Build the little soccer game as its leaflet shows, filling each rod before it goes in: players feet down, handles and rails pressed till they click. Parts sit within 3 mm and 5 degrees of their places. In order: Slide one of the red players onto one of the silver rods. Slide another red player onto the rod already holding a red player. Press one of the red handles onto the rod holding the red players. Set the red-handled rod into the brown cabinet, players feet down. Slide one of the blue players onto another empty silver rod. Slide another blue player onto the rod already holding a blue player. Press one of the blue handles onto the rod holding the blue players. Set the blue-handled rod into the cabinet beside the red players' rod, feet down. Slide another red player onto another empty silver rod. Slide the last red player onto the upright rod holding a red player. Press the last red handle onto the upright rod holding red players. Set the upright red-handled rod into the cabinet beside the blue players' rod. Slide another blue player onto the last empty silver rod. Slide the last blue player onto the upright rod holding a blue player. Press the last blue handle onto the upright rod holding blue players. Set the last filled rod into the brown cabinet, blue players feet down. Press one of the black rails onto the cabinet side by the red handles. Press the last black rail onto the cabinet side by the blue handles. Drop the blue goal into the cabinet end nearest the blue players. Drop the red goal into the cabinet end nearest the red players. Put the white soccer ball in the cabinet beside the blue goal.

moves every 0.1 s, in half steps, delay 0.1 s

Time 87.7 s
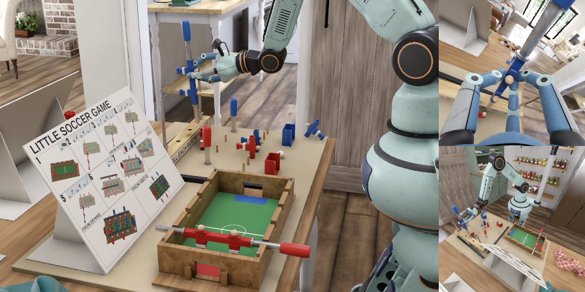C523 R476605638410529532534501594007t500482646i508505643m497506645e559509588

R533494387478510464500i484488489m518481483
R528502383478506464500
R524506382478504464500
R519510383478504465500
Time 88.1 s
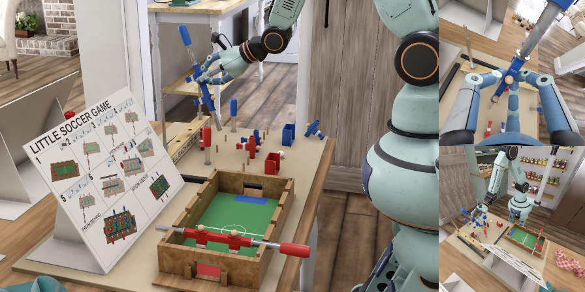C523 R484603615423556532541506591007t500482647i508505643m497506645e567493569

R517514383476502465500
R515516384476500465500t500523487m518480483
R511518383476500463500
R509522385476500463500
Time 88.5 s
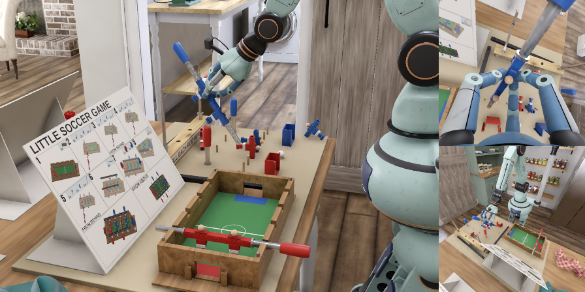C523 R489606590441577522545509589007t500482647i508505643m497506645e572487556

R505526382474500463500
R503528381475500461500
R504530379473500458500t500524487i485489489m517479482
R503532383473500458500
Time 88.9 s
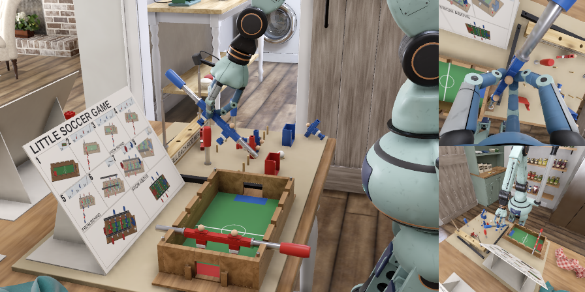C523 R491612565465593508549511586007t500482647i508505643m497505646e569487550

R502534385473498458500
R499536388475496461500
R499538388479492468500
R501540389486484476500
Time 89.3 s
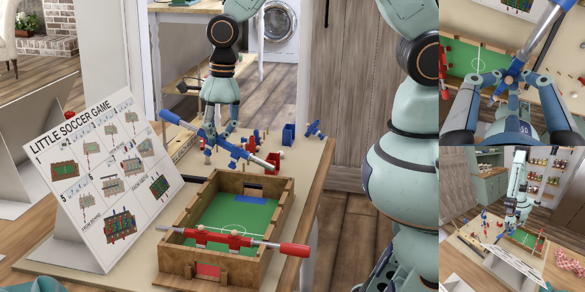C523 R493619540495599490552511585007t500482647i508505643m497505646e557494544

R501544389491478485500
R499548388496476491500t500524486i486489490m516479483
R497550396497476495500
R499550405497478497500
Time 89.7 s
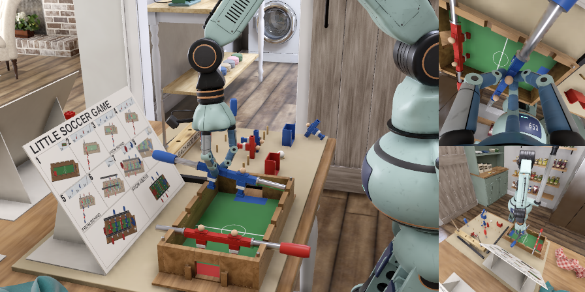C523 R494628516509598485541510591007t500482647i508505643m497505646e547503535

R500540428497484497500
R499526456499492498500
R499512479498496500500
hold
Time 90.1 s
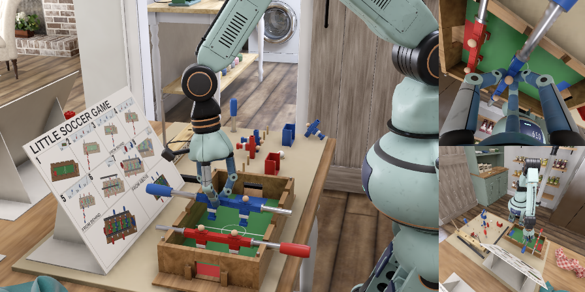C523 R494637500514598486530510595007t500482647i508505643m497505646e541510526

Ri487489491m516478483
hold
hold
hold
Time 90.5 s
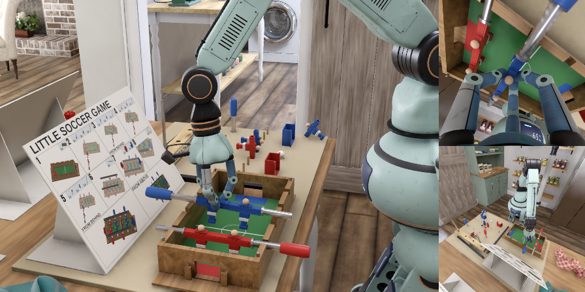C523 R494637499514598485529511595007t500481647i509505643m497505646e541511525

R498506500501504496500
R498514500500506492500
R496522499501508490500
R499528498501508490500t499525485i488490491m515477483
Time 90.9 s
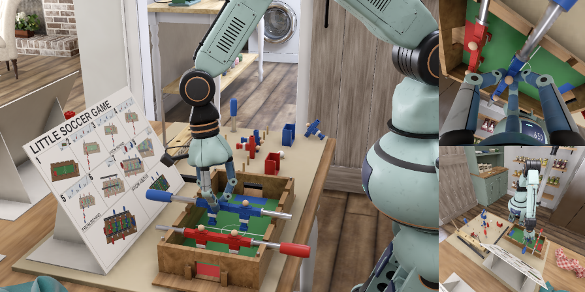C523 R494640499517597485532509594007t500481647i509505643m497505646e538514525

R499524498
R500516500500502498500
R499510498
R499508496
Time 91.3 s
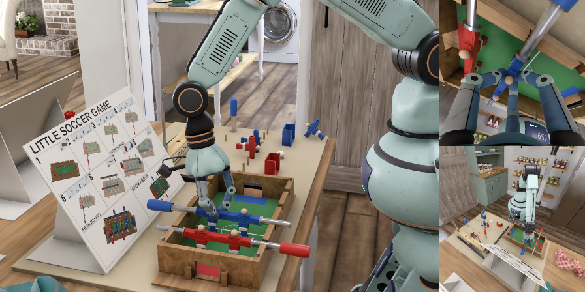C523 R494644499520597485535507593007t500481646i509505643m497505646e536517524

R499508498
R500506500
Ri489490492m514477483
R500500498
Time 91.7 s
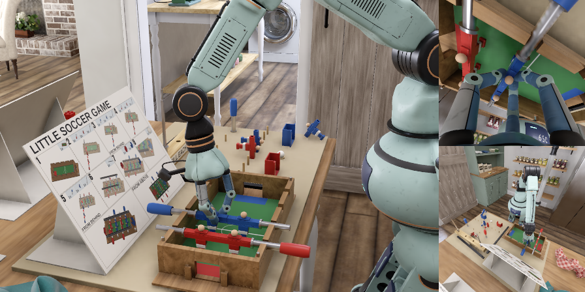C523 R494646498520597485536507593007t500482646i509505643m497505646e535519524

hold
hold
Rt500513494i494495497m509489493
Rt500500501i499500500m501500500
Rt500498500i502501500m498501500
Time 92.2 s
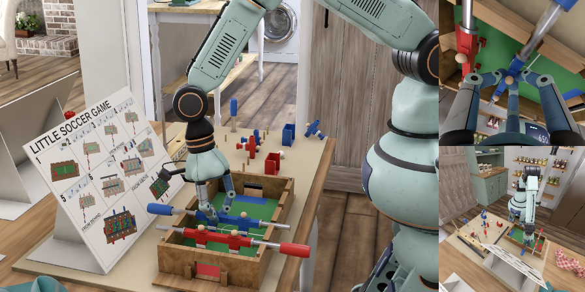C523 R494646498520597485536507593008t500481646i509506644m497506646e535519524

R500502500t500496500i503501500m496501500
Rt500490499i510505501m484506500
Rt500487499i515507502m477509499
Rt500494500m477508499
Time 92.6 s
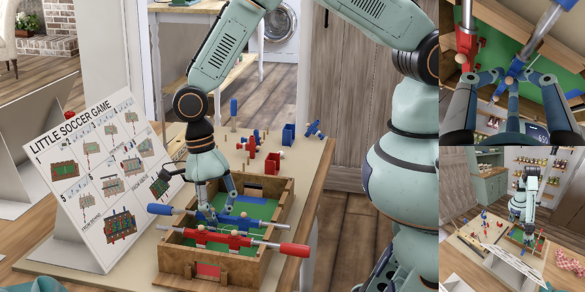C523 R494646498520597485536507593023t500474647i515509644m489510646e535519524

Rt500501500i507504501m489504500
Ri502501501m498500501
Rt500502500
hold
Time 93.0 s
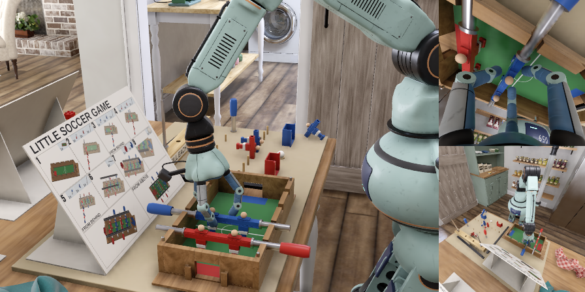C523 R494646498520597485536507593041t500472646i524514646m474515646e535519524

hold
hold
R500490500
R500476500
R504458509501494504500
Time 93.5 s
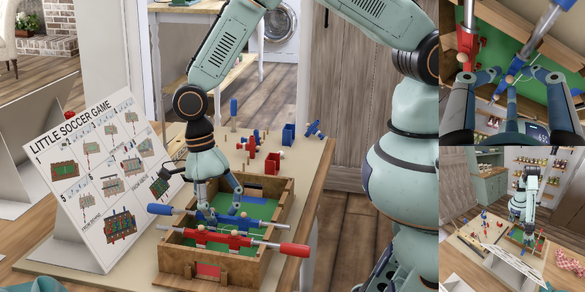C523 R493644498520597485536507593040t500472647i524514646m475514646e535518524

R509448521502486509500t500503500i497499500m503498500
R516446543502474515500t500505498i493496498m506496498
R523452566505462520500t500503500i498499500m502499500
R530462584508454525500t500506498i492495497m508496497
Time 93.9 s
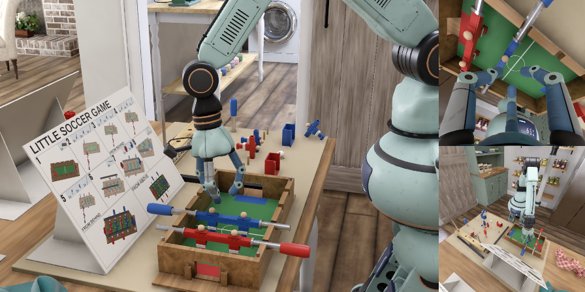C523 R496632507511599490516508598031t500476645i520511646m479512645e545505529

R534472595510450525500t500498501i501501501m499501501
R536480602513448524500t500499501i502501501
R537486604515448520500
R537492606516448518500
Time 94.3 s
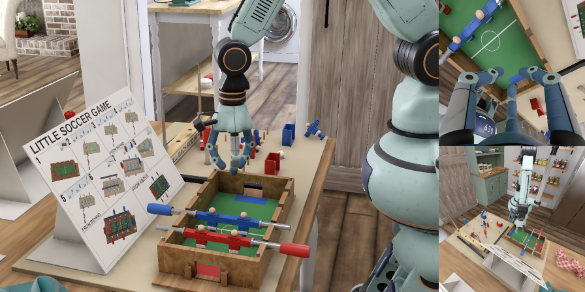C523 R503628530495600499478500597032t500475647i521512646m479512646e557494537

R538496611516448518500
R540502611516452517500
R538506611517454515500
R536508612517456513500
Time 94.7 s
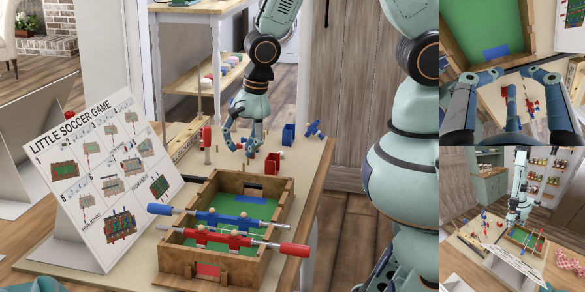C523 R511628554481598506445484582033t500475647i521512646m479513646e564490547

R535510614517458513500
R535512616517460513500
R533512616517464513500
R530514617519466513500
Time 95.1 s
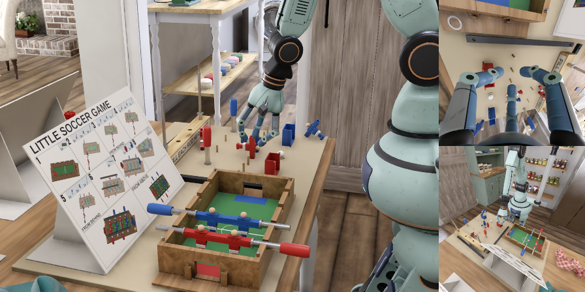C523 R518631575470595509427471562033t500475647i521512646m479513646e566490556

R527518620519464513500
R522522615520466511500
R521526606520470511500
R513522580516478510500
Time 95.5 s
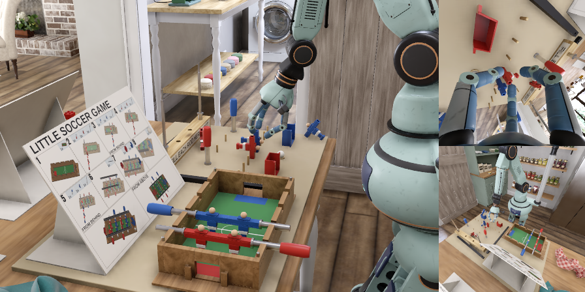C523 R523635600459590512417457536033t500475647i521512646m479513646e567494572

R508514551511484507500
R502506525
hold
hold
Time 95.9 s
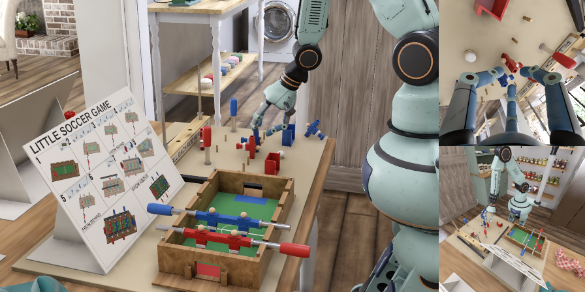C523 R525638609454588513416452525033t500475647i521512646m479513646e567499582

hold
R496510501
R489520503t500505500i496498500m504498500
R482532506502502499500
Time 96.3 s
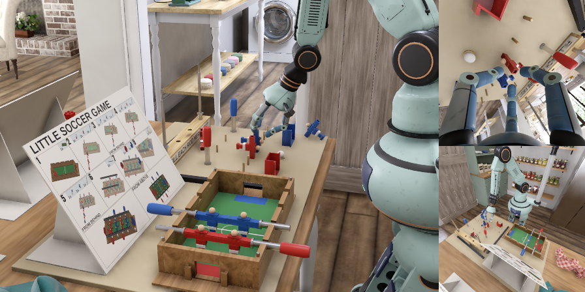C523 R524639609454588514416452525033t500476647i521512646m479513646e567499582

R480538507t500505500i496498500m504498500
R484532506t500505500i496498500m504498500
R490518506t500505500i496498500m504498500
R496508501t500505500i496498500m504497500
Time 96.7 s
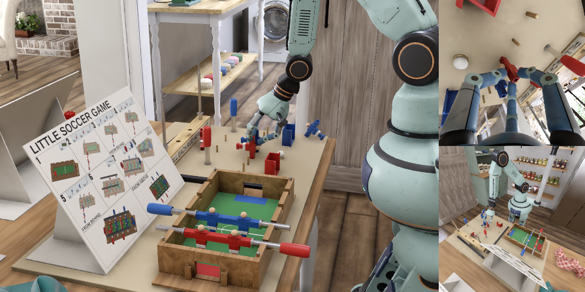C523 R520646611455588515416452526020t500483647i516509647m484510646e560506586

Rt500505500i496497500m504497500
R500500500t500505500i496497500m504497500
Rt500505500i499500500m500501500
Rt500505500i500501500m500501500
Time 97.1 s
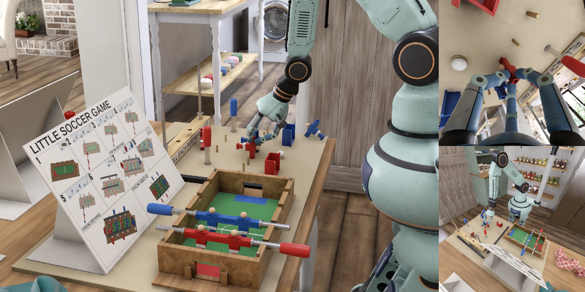C523 R520646611455588515416452526012t500489647i514507647m486508647e560507586

Rt500501500i497499499m503499499
Rt500503497i492495496m508495496
Rt500506495i488493494m512493494
Rt500509495i488493494m512493494
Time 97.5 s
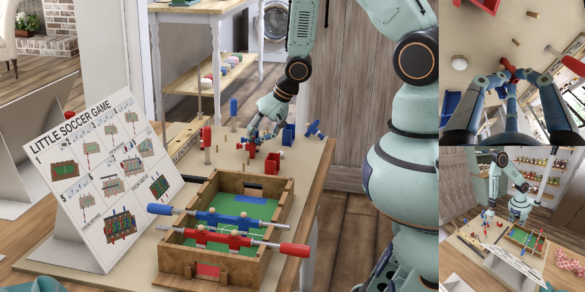C523 R520647611455588515416452526011t500490647i513507647m487507647e560506586

R500492500
R500482500
R498464500t500506497i488495494m512495494
R492448498502500499500
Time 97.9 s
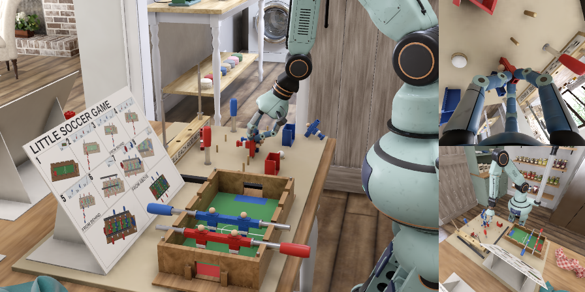C523 R520642611455588515416452526008t500492645i512506647m487506646e563503584

R479434495507498496500
R463424493512496495500
R445416488516496496500
R434414485516498496500
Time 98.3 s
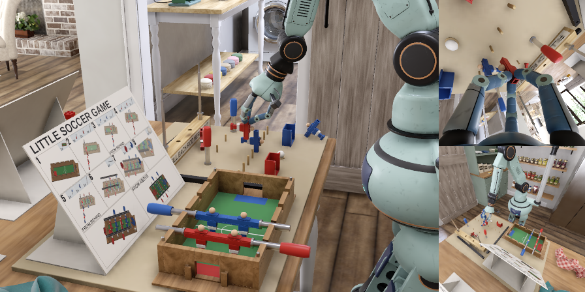C523 R512626609457588521414453520008t500492645i512506647m487506646e568493571

R426416481513500497500
R424418481511500497500
R422422480
R418422481500502500500
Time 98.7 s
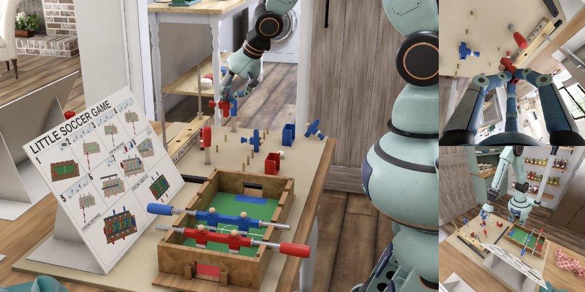C523 R498610606459587528413453516008t500492645i512506647m487506646e571488562

R417426479496504501500
R413428478492502500500
R410436481489502501500
R405440482487502503500
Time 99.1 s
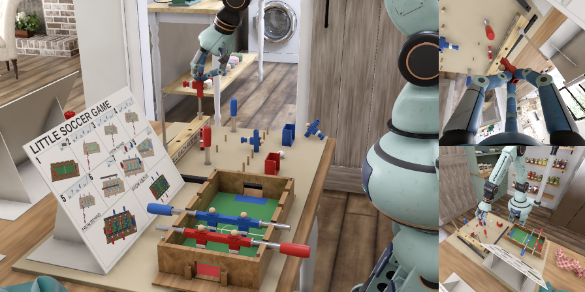C523 R480594601460588525413454520008t500492645i512506647m487506646e571487557

R406452487483500502500
R412466490483498502500
R431484495487498501500
R457494497492500500500
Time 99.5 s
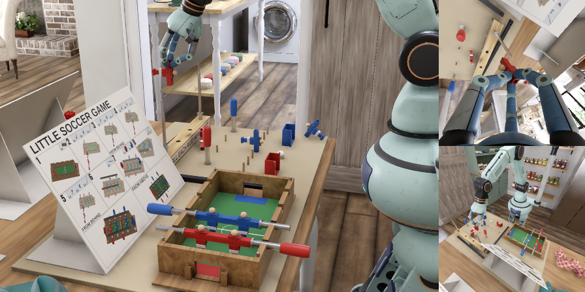C523 R459585597459590514413457526008t500492645i512506647m487506646e560494560

R482498499496500501500
hold
R500500500500500502500
R500500500
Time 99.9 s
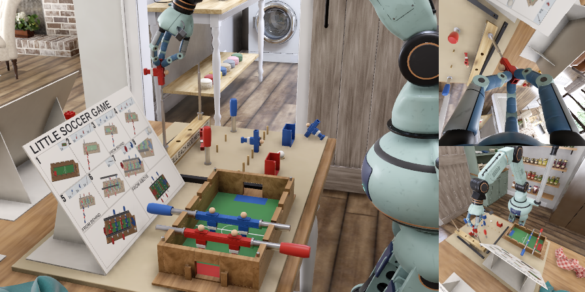C523 R457584597459590512414457527008t500492645i512506647m487506646e558496560

hold
R502502500501500504500
R504504499502500507500t500505498i487495493m513495494
R504508499
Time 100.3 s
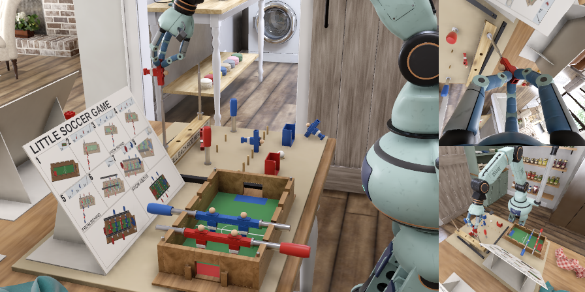C523 R457585597457589513415455526008t500491646i512506647m487506646e559495560

R502514500
R498520501
R500520500
R500512498
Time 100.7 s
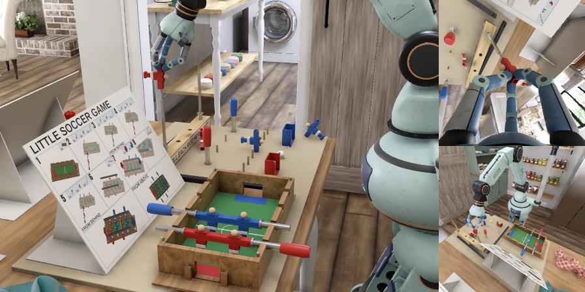C523 R457588597456589513415454526008t500491646i512506647m487506647e559496560

hold
R500500500
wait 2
R500508500
R500518500
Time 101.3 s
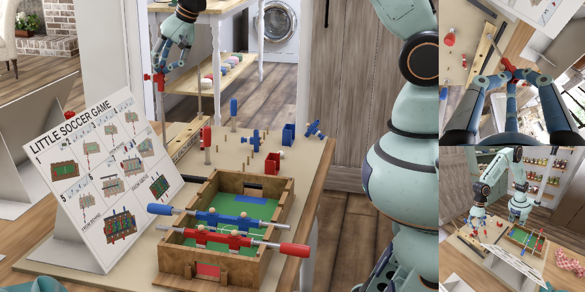C523 R457589597456589513415454526008t500491646i512506647m487506647e558496560

R500532500499500498500
R500546500499500496500
R498558501499500496500
R498568501
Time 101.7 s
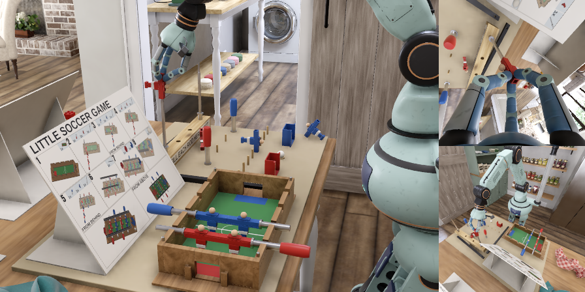C523 R457596597458590513414456526008t500491646i512506647m487506647e555498561

R500574500500500498500
R500576500
R500580500
R500578500
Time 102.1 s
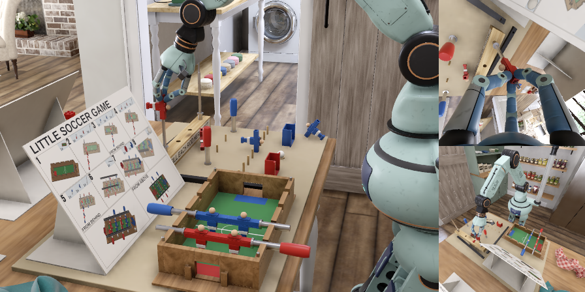C523 R457611597459591513413458526008t500491646i512506647m487506647e549505564

R500568500
R500556500
R500536500
R500522500t500503498i490497495m510496495
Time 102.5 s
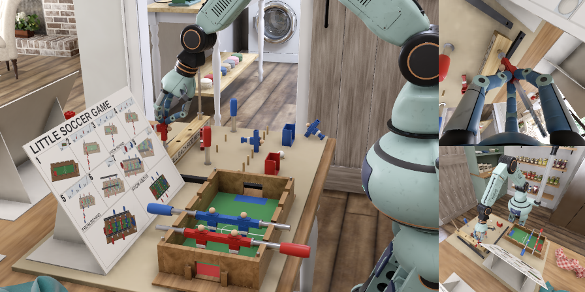C523 R457626597459591513413458526008t500491646i512506646m487506647e543512566

Rt500501499i497499498m504499498
Rt500499500i501501500m499501500
Rt500497500i503502500m497502500
Rt500495500i504502500m496502500
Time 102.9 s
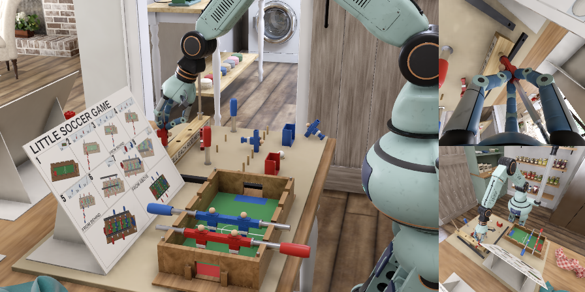C523 R457629597459590513413457526010t500490646i513506647m486507647e542513566

Rt500485500i511507499m489507499
Ri507505500m493505500
Rm496503500
hold
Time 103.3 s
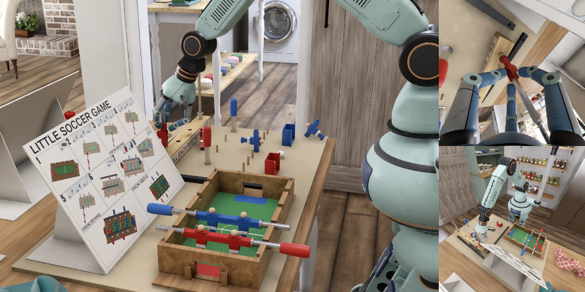C523 R457629597459590513413457526031t500478646i521511646m478512646e542513566

hold
Rt500500501
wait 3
R509496498
R518490494
R531484493502496499500
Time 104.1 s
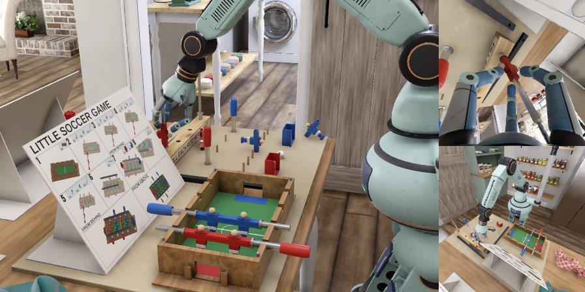C523 R458629597459590513414457526034t500475647i522512647m478512647e543511566

R541480494505488495500
R543482501509476490500
R540486512512464485500
R533492523515458481500
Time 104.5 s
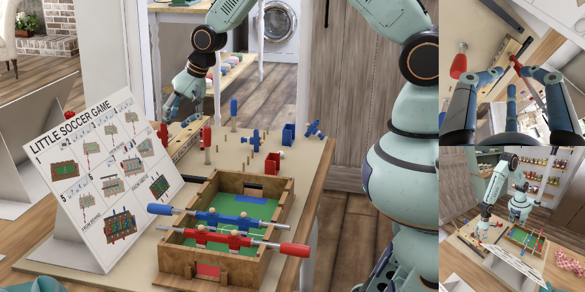C523 R467625596462592512409461512034t500475647i522512647m478512647e548506566

R529496530515454481500
R524500537513450481500
R521504540513450481500
R516506541513450481500
